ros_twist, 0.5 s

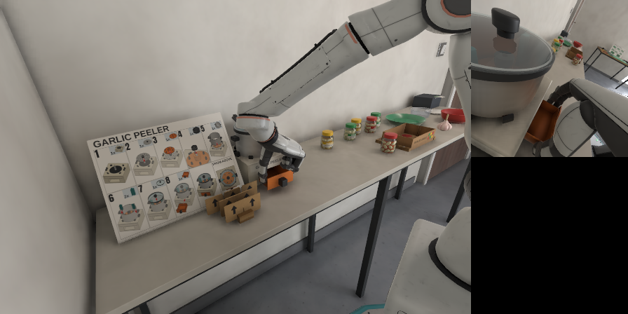R 582 -19 51, 18 -5 -98, -28 -96 0, 92, tips 22 8 177, 33 122 178, 9 121 178, -14 61 80, -32 60 72. Base. Camera 172 574 463, 65 -63 -42, -72 -69 -8

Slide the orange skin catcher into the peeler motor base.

twist: {linear: {x: 0.014, y: -0.006, z: 0.001}, angular: {x: 0.00, y: 0.01, z: 0.00}}
gripper: {position: 0.077}
thumb: {thumb_x: 0.000, thumb_y: 0.000, thumb_z: 0.000}
index: {index_x: 0.000, index_y: 0.000, index_z: 0.000}
middle: {middle_x: 0.000, middle_y: 0.000, middle_z: 0.000}
ring: {ring_x: 0.000, ring_y: 0.000, ring_z: 0.000}
little: {little_x: 0.000, little_y: 0.000, little_z: 0.000}
cmd_vel: {linear: {x: 0.000, y: 0.000}, angular: {z: 0.000}}
